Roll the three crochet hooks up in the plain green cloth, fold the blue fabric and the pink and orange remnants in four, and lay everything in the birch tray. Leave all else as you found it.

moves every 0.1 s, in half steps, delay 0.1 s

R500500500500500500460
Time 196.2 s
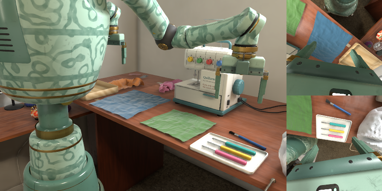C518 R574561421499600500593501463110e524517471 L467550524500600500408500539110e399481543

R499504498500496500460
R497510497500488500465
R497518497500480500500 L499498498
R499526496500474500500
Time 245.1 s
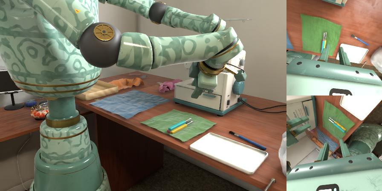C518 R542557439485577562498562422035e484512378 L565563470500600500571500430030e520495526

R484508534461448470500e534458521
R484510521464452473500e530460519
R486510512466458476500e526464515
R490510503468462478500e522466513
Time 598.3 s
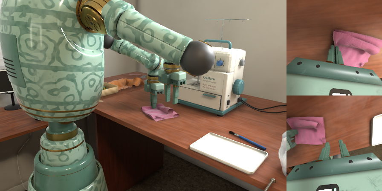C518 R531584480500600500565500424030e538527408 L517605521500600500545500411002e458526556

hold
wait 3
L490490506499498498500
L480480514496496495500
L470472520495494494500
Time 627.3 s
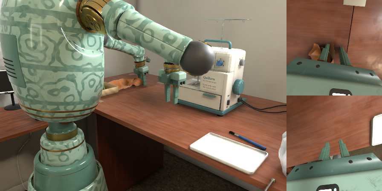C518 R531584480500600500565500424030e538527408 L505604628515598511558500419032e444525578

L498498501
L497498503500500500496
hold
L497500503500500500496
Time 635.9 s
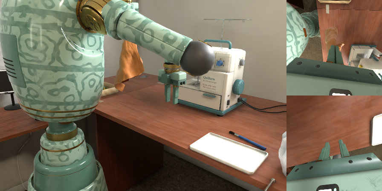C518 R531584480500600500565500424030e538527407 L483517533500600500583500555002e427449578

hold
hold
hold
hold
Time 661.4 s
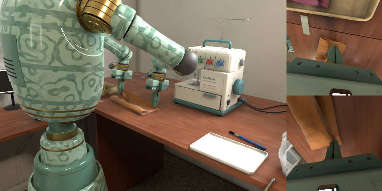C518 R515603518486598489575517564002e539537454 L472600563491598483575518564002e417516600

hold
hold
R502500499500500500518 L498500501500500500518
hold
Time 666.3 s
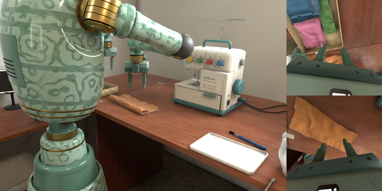C518 R492584533500600500597500477055e537526475 L450573594500600500595500530046e381498606

R459516551501534502500 L480496525500528500500
R461516549503534500500 L481496524500528500500
R459516548503534500500 L480496522500528500500
R459518551503534500500e453514543 L480496522500530500500
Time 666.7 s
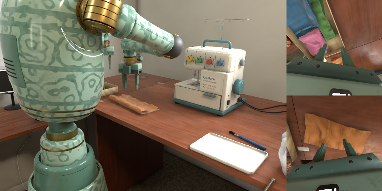C518 R483588544500600500588500453055e528527486 L446572599500600500600500509046e376499605

R462520551500534500500e450516540 L483498523500530500500
R462518551500534500500 L483498523500528500500
R461518549503534500500 L483498523500528500500
R462518548503532500500 L483496523500528500500
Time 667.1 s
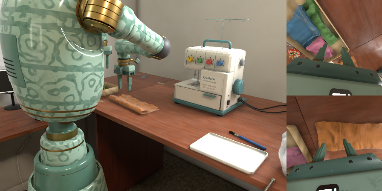C518 R475592555500600499573499432055e517530496 L442572604500600500599500487046e372499604

R470514539503526500500 L485496516501522502500
R481508527502518499500 L489498509501514502500
R490504513502510499500 L495498504500508500500
hold
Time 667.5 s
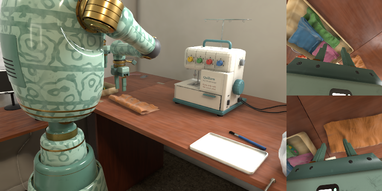C518 R470594561500600499562499422055e509530501 L440571607500600500597500475046e370499604

R499500498501500502500
hold
R499500498500500500496
R496506501
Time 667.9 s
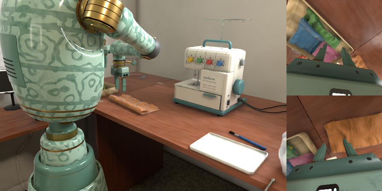C518 R470594561500600500562500422051e510530500 L440571607500600500597500475046e370499604

R491512502499500498497
R487520500497502497500
R486526502497504497500
R488530502
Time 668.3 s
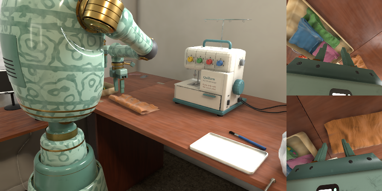C518 R467599562502600498561498421048e505532502 L440571607500600500597500475046e370499604

R493532501
R497526500
R499516498
R499508498
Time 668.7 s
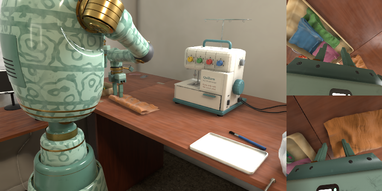C518 R466604562502600498561497421048e503535501 L440571607500600500597500475046e370499604

hold
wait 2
R502500499
R502502499
R500502500
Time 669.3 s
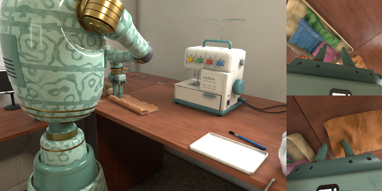C518 R466605562502600498561498421048e503535501 L440571607500600500597500475046e370499604

R500502500
R500504500
hold
R499502498
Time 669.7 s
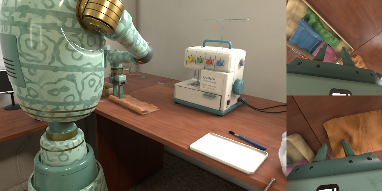C518 R467606562502600498561498421048e502535501 L440571607500600500597500475046e370499604

R499502498
R499502498
R500502500
hold
L500500500
R500500500499500498500
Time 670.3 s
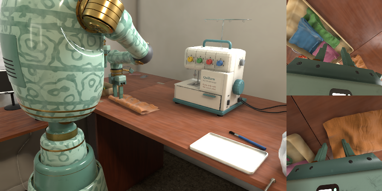C518 R466606562501600498561498421047e502536501 L440571607500600500597500475046e370499604

hold
hold
R502502499500500500496
R500502497
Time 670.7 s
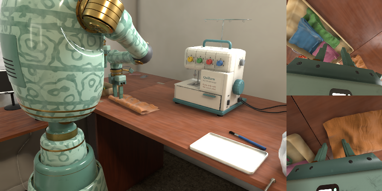C518 R466606562502600498561497421048e502536501 L440571607500600500597500475046e370499604

R502502496500500500496
R502500496
R503500495500500500496
R503500495
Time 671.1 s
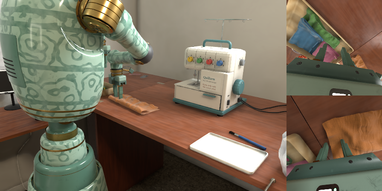C518 R467606561501600498561497421036e503536501 L440571607500600500597500475046e370499604

R503500495499500498496
hold
R502500496500500500496
R503502495
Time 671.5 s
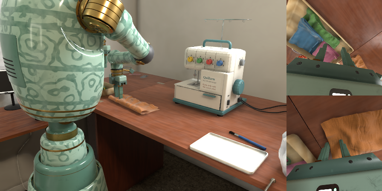C518 R467606561502600498561497421028e504536500 L440571607500600500597500475046e370499604

R503502495500500500496
R503502495
R503502495500500500496
hold
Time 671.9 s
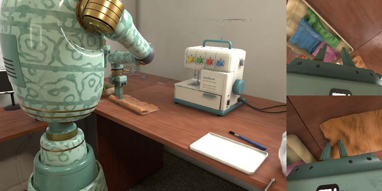C518 R468606560502600498561497421021e505536500 L440571607500600500597500475046e370499604

R505504496500500500496
R505504496
R503502495500500500496
R503502495
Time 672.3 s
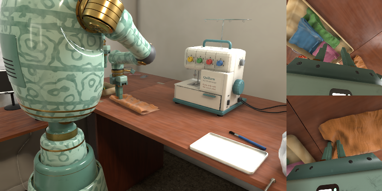C518 R469606559502600498561497421013e505536499 L440571607500600500597500475046e370499604

R503502495500500500497
hold
R505502496500500500497
R505502496
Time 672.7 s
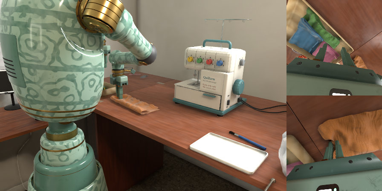C518 R469606558501600498561497421003e506536499 L440571607500600500597500475046e370499604

R503504495500500500497
R503502495
R503502495
R503504497499500498506
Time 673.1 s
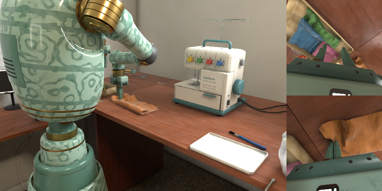C518 R470606557501600498561497421002e507536498 L440571607500600500597500475046e370499604

hold
R502502499
hold
hold
R502494496503500500500
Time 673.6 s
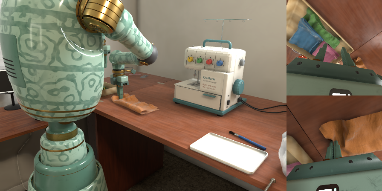C518 R470606557502600497561497421002e507536498 L440571607500600500597500475046e370499604

R505482493
R506470492503500503500
R508464491503500503500
R510462487
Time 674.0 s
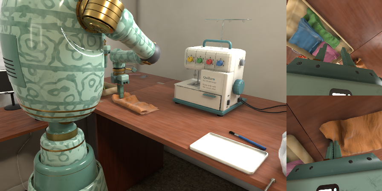C518 R471602556501600499561499421002e512534496 L440571607500600500597500475046e370499604

R513464484501500502500
R513466481
R514466480
R517466480
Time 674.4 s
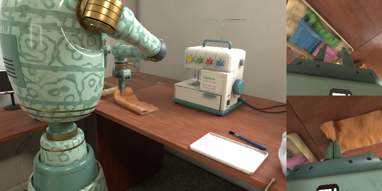C518 R474594553500600501561501421002e519530494 L440571607500600500597500475046e370499604

R516468479
R517472477
R520474475
R521476472
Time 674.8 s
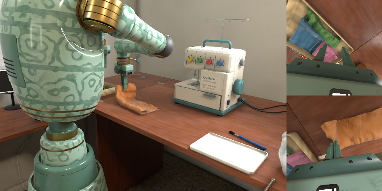C518 R478588548500600501561501421002e525526491 L440571607500600500597500475046e370499604

R521478472
R524482472
R524484469
R524484469
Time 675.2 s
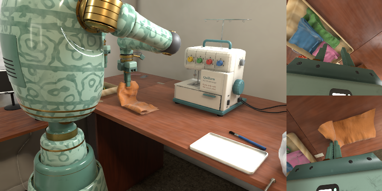C518 R482584542500600500561501421002e531523485 L440571607500600500597500475046e370499604

R522484471
R517488477
R513492484
R506494492
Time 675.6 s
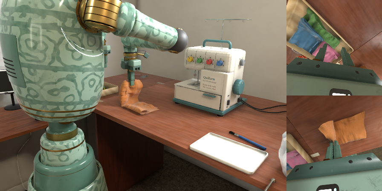C518 R487581537500600500561500421002e535521481 L440571607500600500597500475046e370499604

hold
hold
R500500500
hold
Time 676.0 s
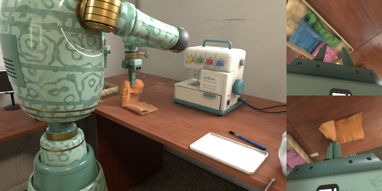C518 R488580536500600500561500421002e535520481 L440571607500600500597500475046e370499604

hold
R503502492
R511506485
R516510479e512514474
R520510475
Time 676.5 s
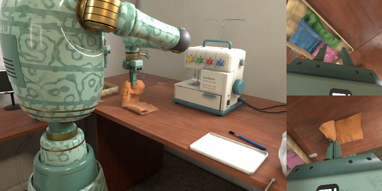C518 R490582533500600500561500421002e537522477 L440571607500600500597500475046e370499604

R521512472
R521512472
R522514473
R522516473
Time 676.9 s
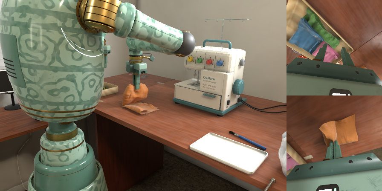C518 R494584528500600500561500421002e540524470 L440571607500600500597500475046e370499604

R519518473
R519518476
R519520476
R517522477
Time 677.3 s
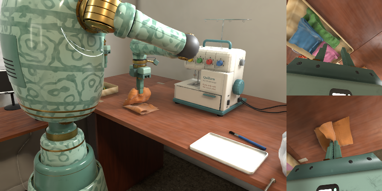C518 R499589523500600500561500421002e542526464 L440571607500600500597500475046e370499604

R517524477
R517526480
R516528481
R514528483
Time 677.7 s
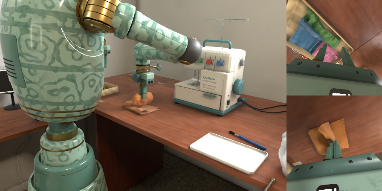C518 R502594518500600500561500421002e542529458 L440571607500600500597500475046e370499604

R513530484
R511530485
R507524489
R505516493
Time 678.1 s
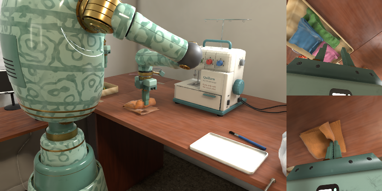C518 R505601516500600500561500421002e542532454 L440571607500600500597500475046e370499604

R502508496
hold
R500500500
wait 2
R499498498505498503500
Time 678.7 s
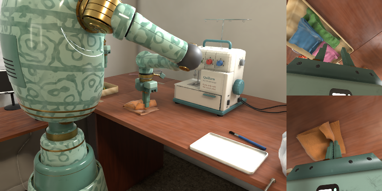C518 R505602515500600500561500421002e542533453 L440571607500600500597500475046e370499604

R499498498511498509500
R500500497517500514500
R500500497520500517500
R502498499523500517500
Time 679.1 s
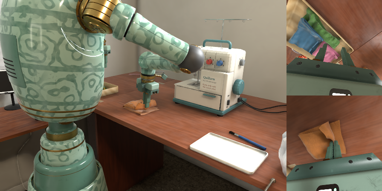C518 R505602515490599511560515422002e542534444 L440571607500600500597500475046e370499604

R502498499524500519500
R500498497524500519500
R500500497524498519500
R499500498522498520500
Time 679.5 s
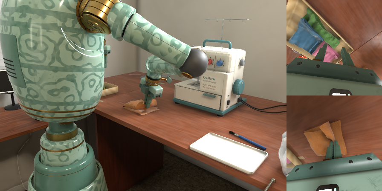C518 R505601515477593528557536426002e541535432 L440571607500600500597500475046e370499604

R500500497522500520500
R500500497522500520500
R500500497523500517500
R499500498517500514500
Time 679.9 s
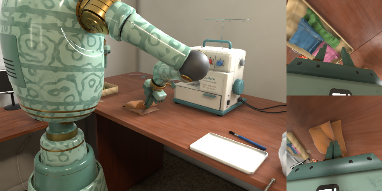C518 R505602514464583543550556434002e540535422 L440571607500600500597500475046e370499604

R499500498513500510500
hold
R500498500
hold
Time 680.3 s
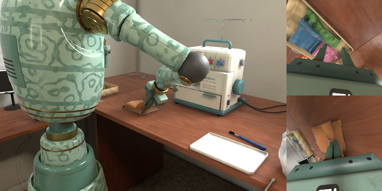C518 R506601514461579548548562437002e539535420 L440571607500600500597500475046e370499604

hold
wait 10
R500500500500500500524
hold
hold
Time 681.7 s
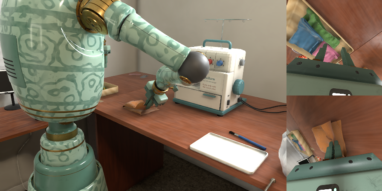C518 R506602514461579548548562437026e539535420 L440571607500600500597500475046e370499604

hold
hold
R500498497496500498500
R502498496492500494500
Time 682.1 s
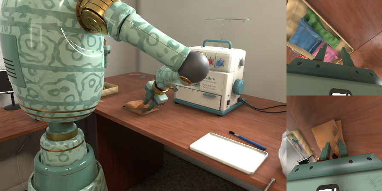C518 R506602514461580547548561437026e539535420 L440571607500600500597500475046e370499604

R503500495487500488500
R506500492483500486500
R508502491480500486500
R507502489480500483500
